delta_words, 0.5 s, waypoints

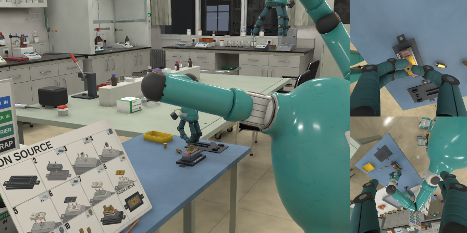R 342 60 1516, -23 97 -12, 48 1 -88, 126, tips 0 -75 146, 12 74 147, -12 74 147. L 47 484 1516, 0 100 0, -57 0 82, 6, tips 0 14 129, 12 -8 130, -12 -11 131. Base. Camera 567, 0 24 97, 100 1 0

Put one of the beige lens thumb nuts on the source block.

R right 1 down 1 away 1m500500500 L down 6 tipaway 0 close 6t500497499i500502499m500506496 B500500500
